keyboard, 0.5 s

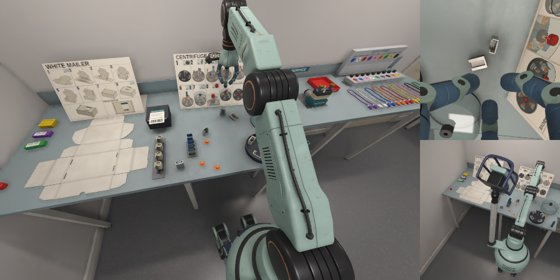R 78 374 629, 0 100 -1, 20 1 98, 26, tips 0 -21 146, 18 10 146, -18 10 147. Base. Head -17 53. Camera 1477, 0 80 60, 100 0 0

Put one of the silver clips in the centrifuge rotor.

> a1 f120 w7 q2
